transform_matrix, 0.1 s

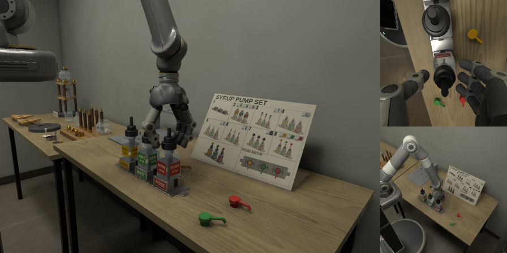R 439 -211 155, 0 0 -100, 100 4 0, 59, tips 0 -42 176, 30 40 178, 0 40 178, -30 39 178. Base. Camera 88 -882 381, 52 82 -23, 85 -53 3
matrix: -0.040 0.999 0.002 0.439 0.999 0.040 -0.002 -0.211 -0.003 0.002 -1.000 0.155; gripper: 0.059; thumb: 0.000 -0.042 0.176; index: 0.030 0.040 0.178; middle: 0.000 0.040 0.178; ring: -0.030 0.039 0.178
base: 0.000 0.000 0.000

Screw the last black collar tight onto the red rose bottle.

matrix: -0.451 0.892 0.003 0.439 0.892 0.451 0.000 -0.213 -0.002 0.003 -1.000 0.155
